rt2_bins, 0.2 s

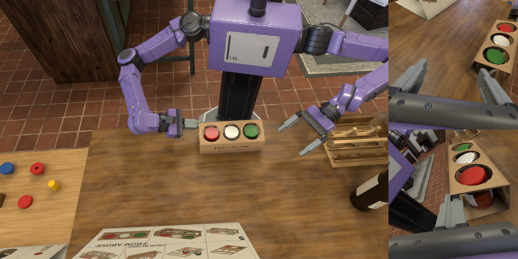R 455 -142 68, -34 88 -32, 92 24 -30, 2. L 486 175 107, 52 -64 -56, -78 -63 0, 94. Base. Camera 947 -49 793, -54 -12 -83, -20 98 -2

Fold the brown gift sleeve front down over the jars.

0 129 129 125 135 103 128 247 128 128 128 128 128 128 1 128 128 128
